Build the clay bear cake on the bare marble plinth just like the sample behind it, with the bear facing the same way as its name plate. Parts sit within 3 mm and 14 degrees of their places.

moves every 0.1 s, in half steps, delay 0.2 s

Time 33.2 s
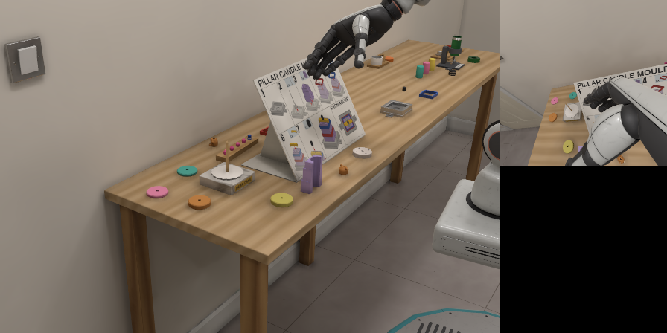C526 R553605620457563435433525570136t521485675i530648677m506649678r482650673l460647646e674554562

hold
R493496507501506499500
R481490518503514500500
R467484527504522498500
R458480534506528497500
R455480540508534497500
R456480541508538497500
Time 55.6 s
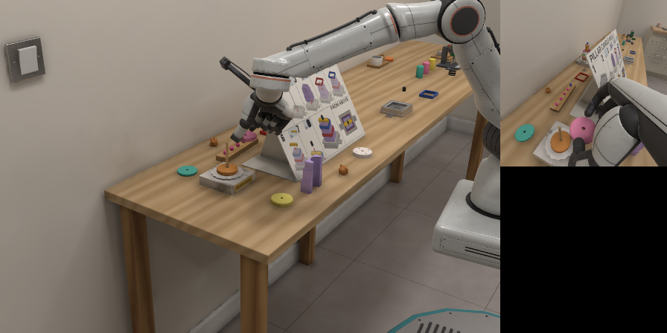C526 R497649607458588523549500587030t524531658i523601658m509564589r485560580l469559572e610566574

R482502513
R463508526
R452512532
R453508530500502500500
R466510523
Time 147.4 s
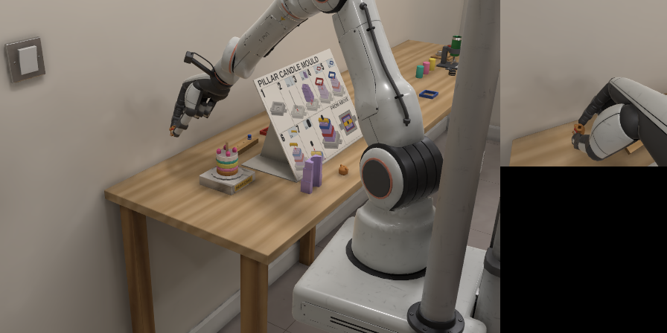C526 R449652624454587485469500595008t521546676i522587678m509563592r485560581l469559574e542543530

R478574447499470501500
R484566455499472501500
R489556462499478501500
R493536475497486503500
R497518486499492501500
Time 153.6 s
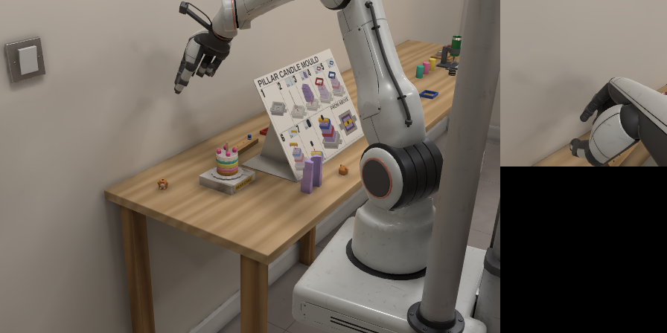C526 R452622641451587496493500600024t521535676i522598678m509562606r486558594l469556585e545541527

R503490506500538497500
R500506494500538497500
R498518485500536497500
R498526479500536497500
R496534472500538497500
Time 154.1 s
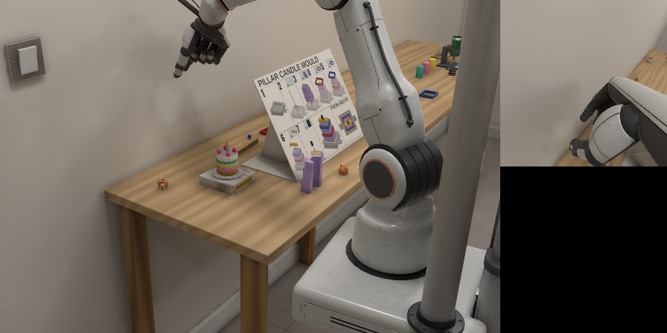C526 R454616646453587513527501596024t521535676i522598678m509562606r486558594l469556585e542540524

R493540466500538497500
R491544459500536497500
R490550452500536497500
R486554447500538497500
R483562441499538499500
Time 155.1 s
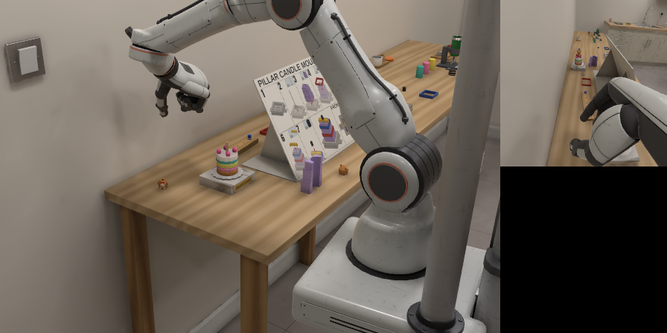C526 R449639625472587540583500556024t521535676i522598678m509562606r486557594l469556585e522549522

R483568433497536500500
R483568433496536499500
R483568433496536499500
R485568434499536499500
R485564440499534499500
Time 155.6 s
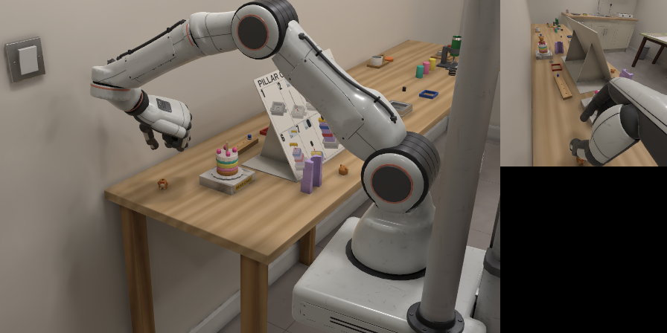C526 R445657608488588547597500524024t521535676i522598678m509562606r486557594l469556585e506563522

R486556447496530499500
R491544456497522500500
R495530471497514500500
R498516485
R501504496
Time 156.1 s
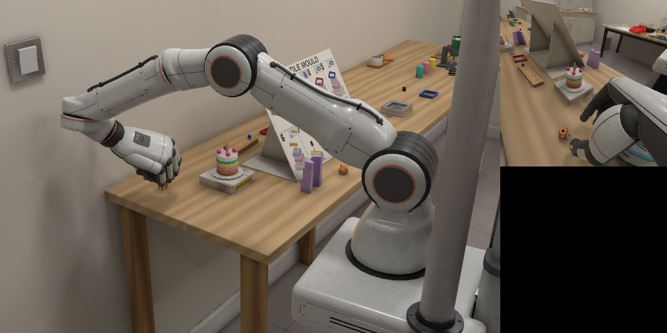C526 R441672594503588548600500495024t521535676i522598678m509562606r486557594l469556585e494580522

R504500498499500501500
hold
hold
R502504515499496501500
R504512534500494500500
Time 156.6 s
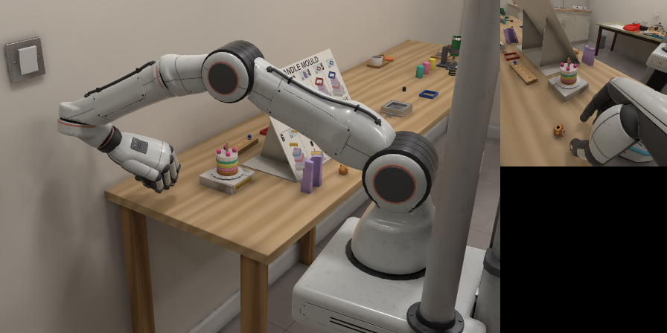C526 R441674592504588547600500492024t521535676i522598678m509562606r486557594l469556585e493582522

R506516541499494499500
R504518539500494500500
R504514534501494501500
R504514522
R504512517
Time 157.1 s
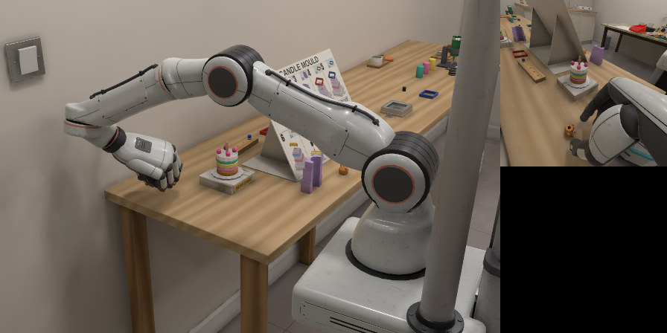C526 R441678600502588547600500496024t521535676i522598678m509562606r486557594l469556585e494585525

R502510515
R502506510
hold
hold
hold
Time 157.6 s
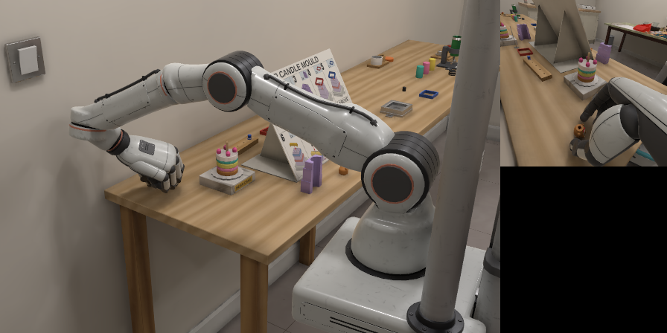C526 R442681605501588547600500498024t521535676i522598678m509562606r486557594l469556585e493588528

hold
Rt501503500i500496500
Rt500509500i500491500
Rt500512500i500487500
Rt500511500i500494499
Rt500499500
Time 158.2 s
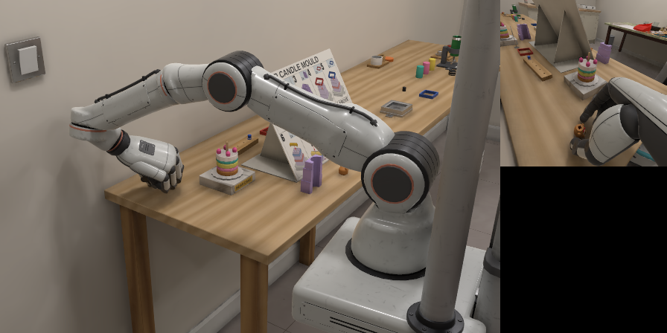C526 R442681605501588547600500498018t521538676i522594678m509562606r486557594l469556585e493588528

Rt501502499i501494498m500500498r500500499l501500498
Rt500504498i501491498m500499495r500500496l501500496
Ri501494499
R503496500t501507498i501494499m500500495r500500496l501501496
R503484500i501495499m500500495r500500496l501501496
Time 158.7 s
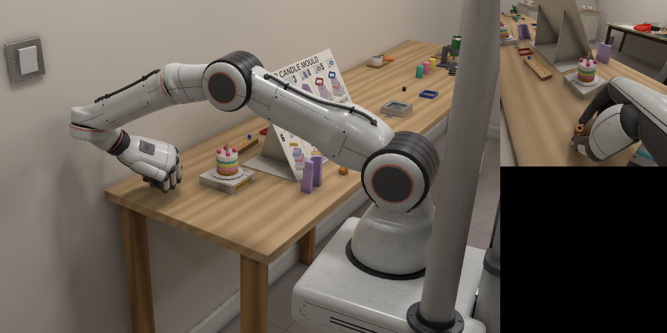C526 R442681605501588547600500498012t521542677i522587678m509562604r486557592l470556583e493588528

R504470498500498500500r500500496
R514458497500492500500t500506499m500500496r500501496l500501497
R527452497500484500500m500500496r500501496l500501497
R542450495500478500500
R552452494499472499500m500501496r499501497l500501498
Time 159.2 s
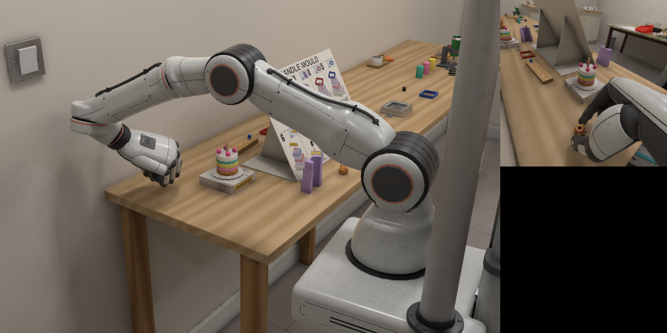C526 R443676604500588547600500501011t522542676i522588678m509562597r486557586l470557577e495583526

R559452492499466499500
R562450492500466500500
R566450493499466499500r500502499
R569450496499466499500
R574454500499466499500
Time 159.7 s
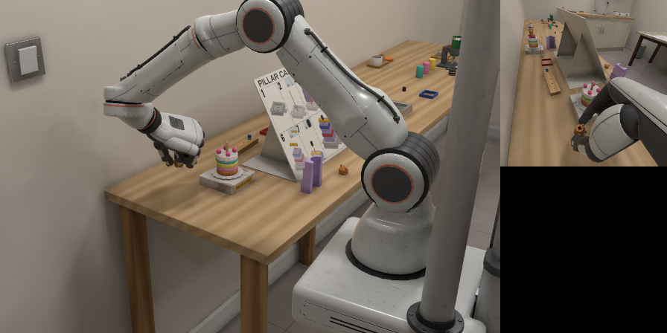C526 R455663603486588545596500529012t521542677i522588678m510563591r486559582l469559574e512555519

R577456502499464499500
R582458508500464500500
R587464512500466500500
R587474515501468499500
R584482515501470499500
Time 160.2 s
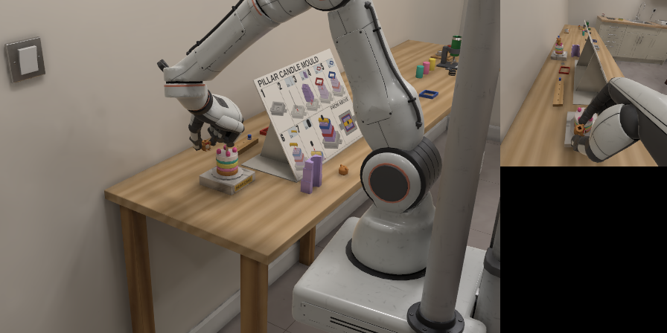C526 R474651603471588537580501560012t521542677i522588678m510563591r486560581l469559574e539536509

R570490513500476500500
R554494512500482500500
R531496507501490499500
R511498502
hold
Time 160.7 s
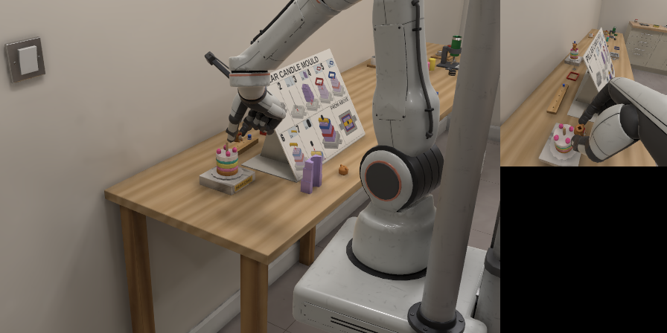C526 R494647607462588528561501579012t521542677i522588678m510563591r486560581l469559574e558530500

hold
hold
hold
R485500513500498500500
R468502525499494501500t501507498
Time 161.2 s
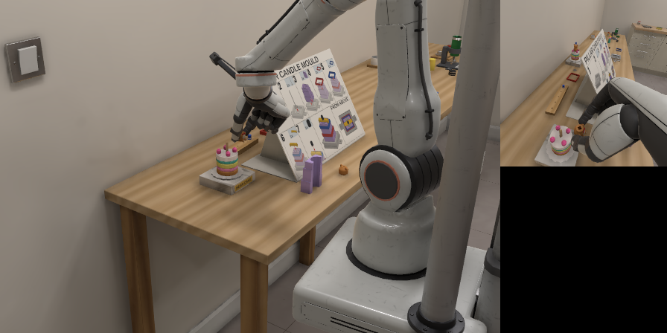C526 R495647607462588528560500580012t521542677i522588678m510563591r486560581l469559574e559530500

R463506531499492501500
R466506528499494501500
R477508519500496500500
R489510509501498501500
R499512501
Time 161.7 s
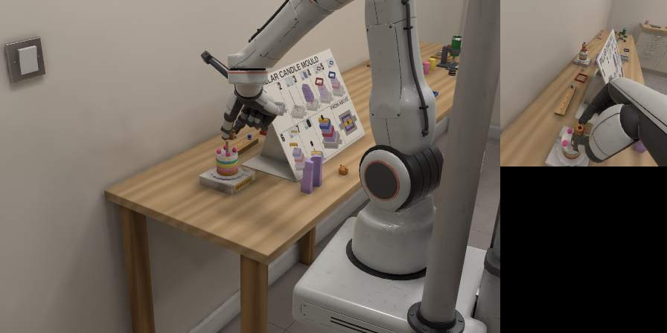C526 R488648613461588525556501583012t522543676i522588678m510563591r486560581l469559574e554532506

R503512500
R501512499
R501514499
R501522499
R503530500
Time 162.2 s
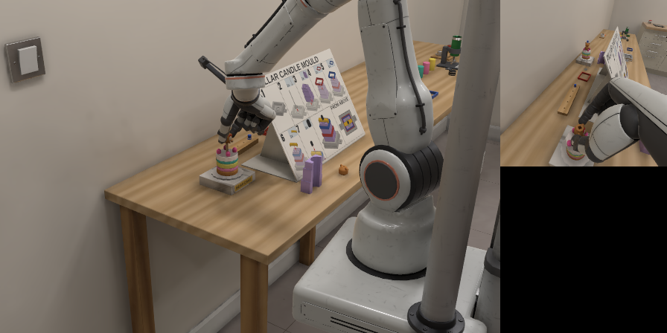C526 R486651614460588525555501583012t522543676i522588678m510563591r486560581l469559574e551532508

R501528499
R501522499
R501510501
hold
hold
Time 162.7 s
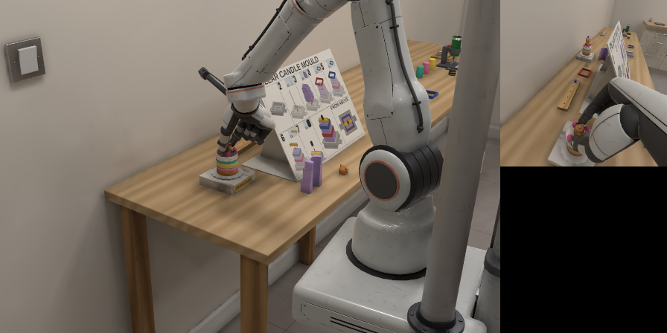C526 R486658614460588525556501583012t522542676i522588678m510563591r486560581l469559574e548534511

R501498499500500500500t500505499i500496499
Rt500502500i500499500
Rt500499500i500501500
R501498501t500499500i500501500
Rt500498500i500502500
Rt500498500i499502500
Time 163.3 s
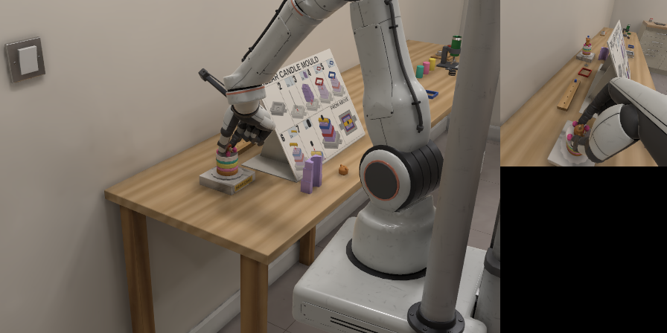C526 R486658614460588525555501583013t522541677i522588679m510563591r486560581l469559574e548534512

R501498499t500495500i499507500m500499502r500499502l500499502
Rt500493500i499509500m500497505r500500504l500500504
Rt500495500m500497506r500500506l501498507
Rt500499500m499500509r500499505
Rm499501507r500500504l500499503
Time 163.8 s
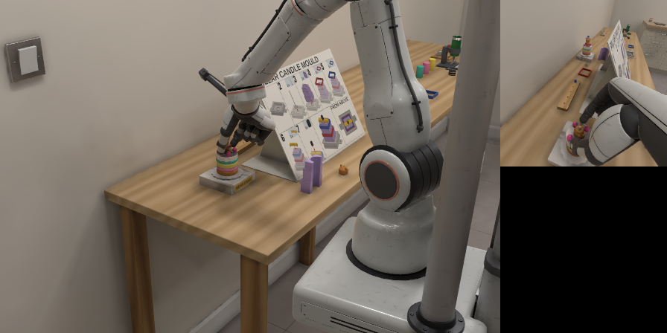C526 R486658614460588525555501583022t521535677i521595678m510562594r486559584l469558576e548534512

Rm499502505r500500503l500500502
Rm500500503r500500503l500500502
Rm500501503
R501494499r500499502l501499501
R508476494l501499501
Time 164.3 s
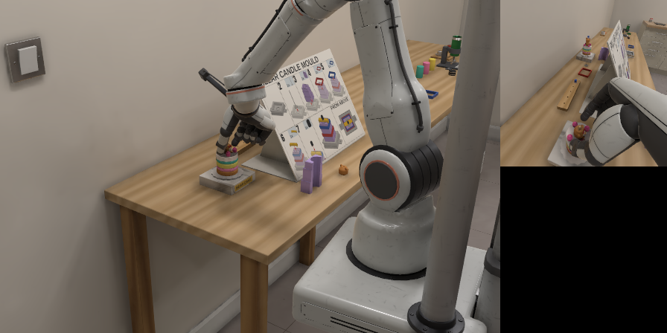C526 R486658614460588525555501583025t521534677i521600679m509561603r486559591l469557583e548534512

R518456489m500500501r500499502l501499501
R539442481
R557438476r500499501
R570436486501498501500
R576432500503498503500
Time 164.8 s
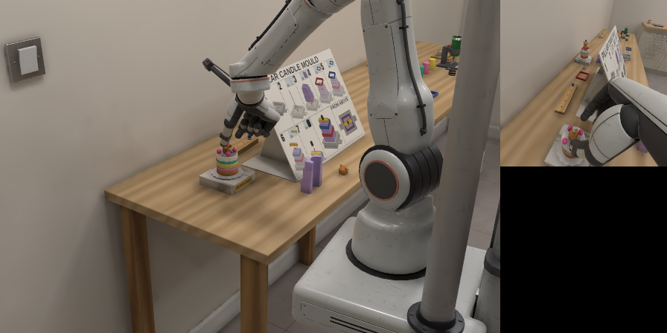C526 R490650612460588526556501583025t521534677i521600679m509562605r486558593l470555584e554531505

R581432507502498504500
R581432509502498504500
R581432509503498503500
R581434509503498503500
R584442512503498503500
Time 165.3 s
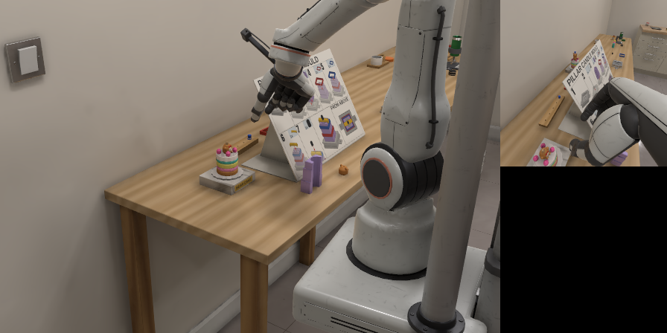C526 R511632612457586527554501584025t521534677i521600679m509562605r486557594l470555584e570529486

R584456512503500503500
R577474511503500503500
R568490511
R563498512501498501500
R558502510503498503500
